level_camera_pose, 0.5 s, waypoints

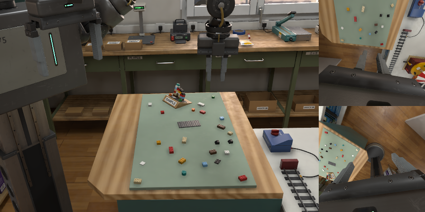R -178 183 556, 0 100 0, -70 0 -72, 110. L 154 332 816, 0 100 0, 99 0 -12, 28. Base. Camera 1545, -2 46 89, 100 3 0
R456546389500600500430500428110 L539583454500600500599500488028 B500500500

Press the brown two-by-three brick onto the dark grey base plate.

R455546389 L541616465500600500572500431028
